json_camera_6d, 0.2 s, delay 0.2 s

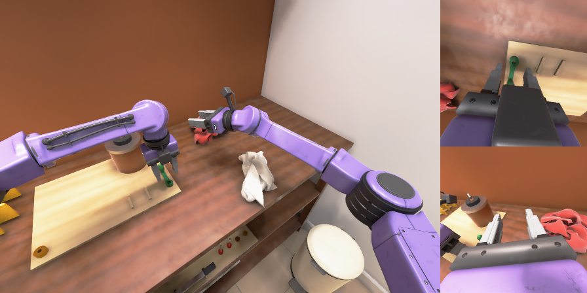R -80 -98 665, -84 -12 54, 50 -56 66, 50. L -173 82 608, 0 76 65, -84 36 -41, 47. Base. Camera 530, 0 -76 -65
{"right": {"position": [-0.080, -0.098, 0.665], "rotation": [-0.221, -0.820, -0.528, 0.504, -0.559, 0.659], "gripper": 0.050}, "left": {"position": [-0.173, 0.082, 0.608], "rotation": [0.545, 0.547, -0.635, -0.838, 0.357, -0.412], "gripper": 0.047}, "base": [0.000, 0.000, 0.000]}

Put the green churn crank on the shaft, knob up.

{"right": {"position": [-0.080, -0.098, 0.665], "rotation": [-0.221, -0.820, -0.528, 0.504, -0.559, 0.659], "gripper": 0.050}, "left": {"position": [-0.173, 0.089, 0.613], "rotation": [0.553, 0.544, -0.631, -0.833, 0.362, -0.418], "gripper": 0.047}, "base": [0.000, 0.000, 0.000]}
